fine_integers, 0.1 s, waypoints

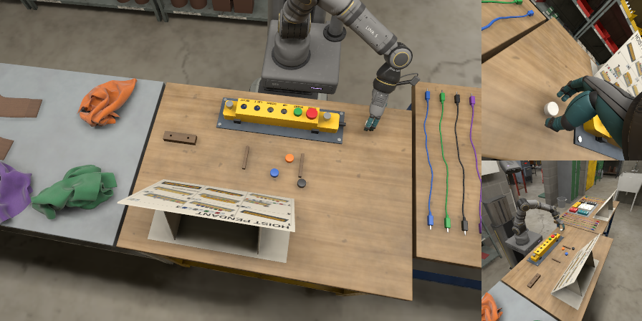R 364 287 36, 0 0 -100, 96 -28 0, 45, tips 13 10 104, 20 68 105, 6 69 105. Base. Camera 956 25 1035, -37 -12 -92, -16 98 -7
36431,28668,3582,-25089,-18892,34,4545,1262,1009,10449,2024,6776,10546,593,6852,10544,0,0,0

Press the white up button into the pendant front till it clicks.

36473,28648,3612,-25108,-18794,-27,4159,1262,1409,10450,2024,6476,10546,493,6552,10544,21,8,4
